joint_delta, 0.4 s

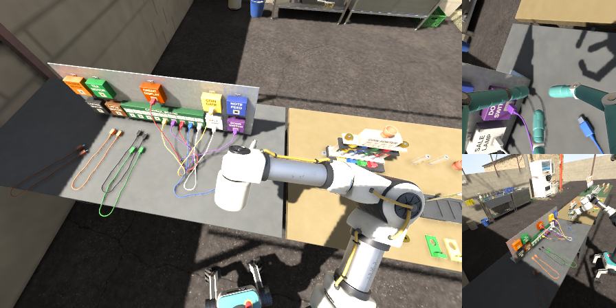R joints 149 33 -93 106 -106 107 96, 690 -153 172, 63 -39 -67, -56 36 -75, 30, tips 0 -22 199, 18 11 199, -18 11 199. Torso joints 84. Base. Camera 402 -18 750, 45 -8 -89, -18 -98 0

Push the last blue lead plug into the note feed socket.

R489346378442575486730501t500500500i500500500m499500500
